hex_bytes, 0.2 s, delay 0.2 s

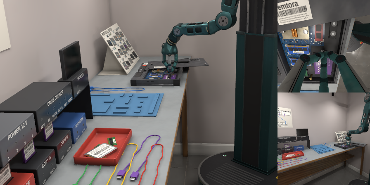R 149 549 2050, 0 100 0, 78 0 -62, 0, tips 0 -7 152, 6 3 154, -5 3 153. Base. Camera 602, -2 31 95, 100 6 0

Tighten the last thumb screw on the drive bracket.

7FF8008597FF7FF91CE4D800800800800800800800800800800800800
